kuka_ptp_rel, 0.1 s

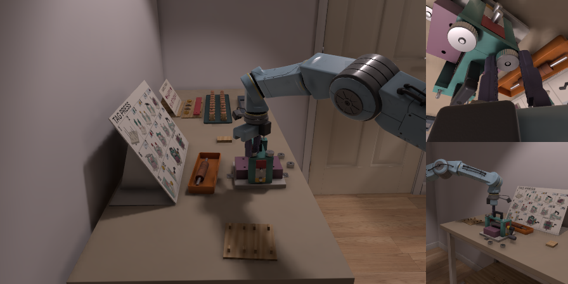R joints -10 66 -25 44 -1 87 137, 762 28 121, 0 1 -100, -18 98 1, 24. Torso joints 581. Base. Camera 127 605 529, 76 -51 -41, -57 -82 -3

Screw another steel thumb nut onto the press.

PTP_REL {A1 -0.07, A2 -0.09, A3 -0.09, A4 0.22, A5 0.11, A6 -0.13, A7 0.42}
GRIP(0.0)
